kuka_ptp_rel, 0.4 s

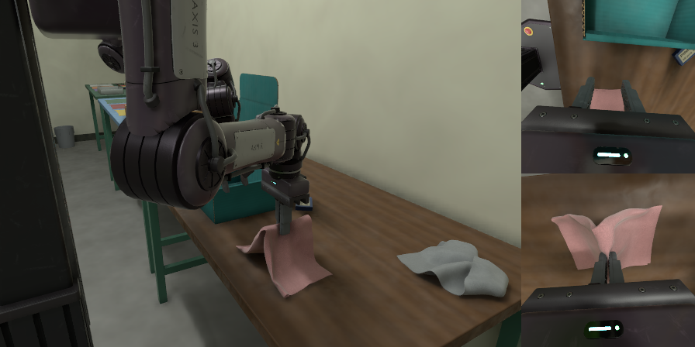R joints -7 5 -37 94 -4 -86 41, 333 -13 91, 0 1 -100, -1 100 1, 3. L joints 11 51 -53 116 -60 -57 30, 310 176 132, 18 0 -98, 98 1 18, 42. Torso joints 944. Base. Camera -32 -578 446, 46 83 -33, 88 -48 0

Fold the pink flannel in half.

R: PTP_REL {A1 -4.93, A2 -0.97, A3 4.18, A4 7.98, A5 -1.60, A6 -2.45, A7 -2.86}
R: GRIP(5.0)
